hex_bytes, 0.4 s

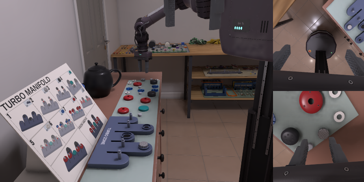R 26 397 1411, 0 100 -1, -75 1 66, 41. L 106 39 480, 0 100 0, -56 0 83, 110. Camera 475, -2 35 93, 100 5 0

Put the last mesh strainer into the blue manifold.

79385C928800800800A07803802801800800800000
